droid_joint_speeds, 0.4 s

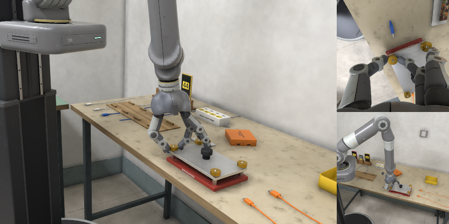R joints 6 49 11 127 -14 1 -25, 466 72 60, 7 14 -99, 76 63 14, 23, tips 0 -25 175, 30 99 176, 0 22 178, -30 96 176. Torso joints 887. Base. Camera 874 -800 458, -42 86 -30, 89 46 5

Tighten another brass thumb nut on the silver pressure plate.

[0.03, 0.01, 0.02, 0.01, 0.01, -0.03, 0.00, 0.78, 0.000, -0.015, 0.001, 0.000, 0.010, -0.007, 0.000, 0.015, 0.001, 0.000, 0.014, -0.008, 0.000, 0.000, 0.000, 0.000]
